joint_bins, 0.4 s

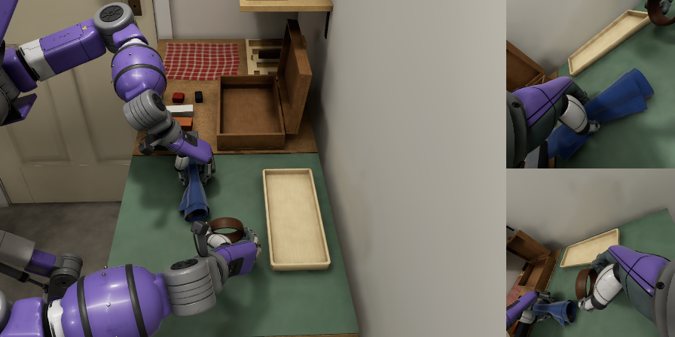R joints 120 54 -83 72 -44 57 -150, 630 -181 937, -26 89 -38, 93 12 -36, 65, tips 15 10 124, 21 89 126, 4 91 125, -13 85 122. L joints 143 27 -107 107 69 -77 89, 554 41 867, -8 3 -100, -99 -9 8, 16, tips 16 -27 125, 21 -58 125, 4 -58 125, -13 -54 122. Torso joints 280. Base. Camera 649 -789 1634, 4 75 -66, 100 -4 2

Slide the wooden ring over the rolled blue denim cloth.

128 128 128 128 128 128 128 133 128 128 128 128 128 128 128 128 128 128 128 128 128 128 125 138 111 126 142 31 127 127 127 128 129 129 128 129 129 128 130 128 128 128 128 128
